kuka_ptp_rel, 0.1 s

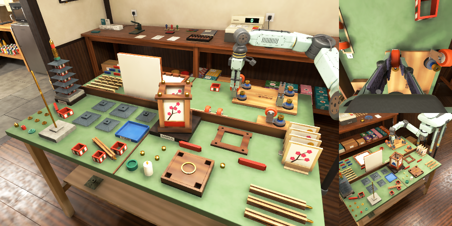R joints 84 106 -81 97 107 -97 24, 649 -273 106, 0 0 -100, -14 -99 0, 20. Torso joints 596. Base. Camera 615 829 642, 30 -77 -56, -94 -33 -5

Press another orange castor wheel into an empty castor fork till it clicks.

PTP_REL {A1 -0.02, A2 -0.41, A3 -0.31, A4 0.24, A5 -0.42, A6 0.27, A7 0.12}
GRIP(12.0)
